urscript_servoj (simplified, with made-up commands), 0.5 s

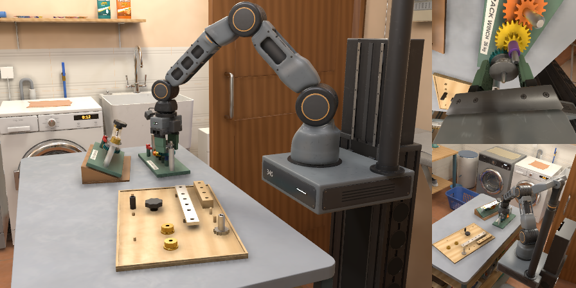R joints 40 35 100 1 45 19, 424 -305 79, 1 0 -100, -86 -51 -1, 46. Torso joints 537. Base. Camera 804 1060 439, -36 -90 -24, -93 38 0
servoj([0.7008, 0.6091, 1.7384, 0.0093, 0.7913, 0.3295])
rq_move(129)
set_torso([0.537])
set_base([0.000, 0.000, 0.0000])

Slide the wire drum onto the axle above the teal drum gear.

servoj([0.6995, 0.6041, 1.7366, 0.0055, 0.7989, 0.3354])
rq_move(88)
set_base([0.000, 0.000, 0.0002])
